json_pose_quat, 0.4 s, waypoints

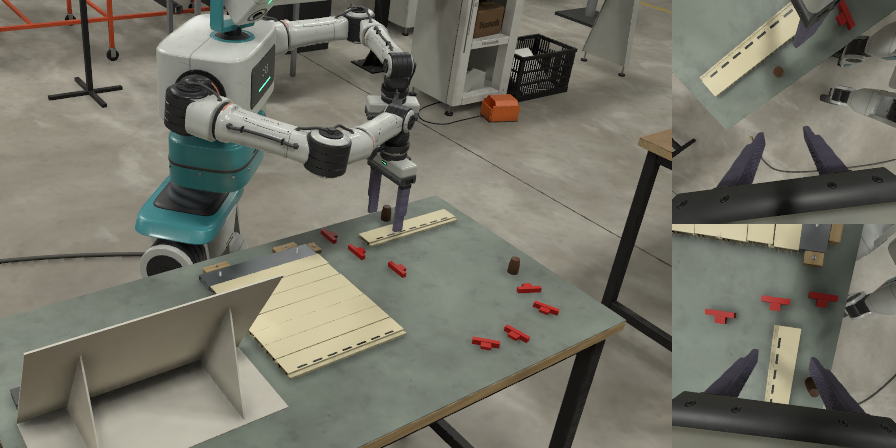R 465 -12 61, 0 0 -100, -71 71 0, 90. L 431 189 127, -3 10 -99, -95 -32 0, 68. Base. Camera 580 -1685 1006, -12 85 -50, 98 18 8
{"right": {"position": [0.465, -0.012, 0.061], "rotation": [0.002, 0.382, -0.924, 0.000], "gripper": 0.090}, "left": {"position": [0.431, 0.189, 0.127], "rotation": [0.030, -0.811, 0.582, 0.042], "gripper": 0.068}, "base": [0.000, 0.000, 0.000]}

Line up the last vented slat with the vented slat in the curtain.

{"right": {"position": [0.467, -0.012, 0.015], "rotation": [0.001, 0.386, -0.922, 0.000], "gripper": 0.082}}
